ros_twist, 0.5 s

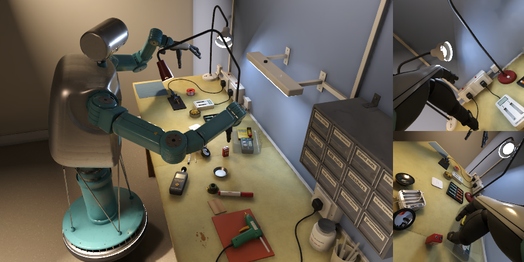R 622 -234 91, 6 4 -100, 28 96 5, 20, tips 15 22 125, 15 71 126, 6 43 74. L 572 249 254, 39 0 -92, -92 0 -39, 96, tips 15 12 123, 21 -106 124, 4 -106 125. Camera 177 -1290 910, 22 79 -57, 96 -27 0

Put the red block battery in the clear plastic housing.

right_twist: {linear: {x: -0.047, y: -0.035, z: -0.002}, angular: {x: -0.08, y: -0.07, z: 0.59}}
right_gripper: {position: 0.020}
right_thumb: {thumb_x: 0.000, thumb_y: 0.000, thumb_z: 0.000}
right_index: {index_x: 0.000, index_y: 0.000, index_z: 0.000}
right_middle: {middle_x: 0.000, middle_y: 0.000, middle_z: 0.000}
left_twist: {linear: {x: 0.000, y: 0.000, z: 0.000}, angular: {x: 0.00, y: 0.00, z: 0.00}}
left_gripper: {position: 0.096}
left_thumb: {thumb_x: 0.000, thumb_y: 0.000, thumb_z: 0.000}
left_index: {index_x: 0.000, index_y: 0.000, index_z: 0.000}
left_middle: {middle_x: 0.000, middle_y: 0.000, middle_z: 0.000}
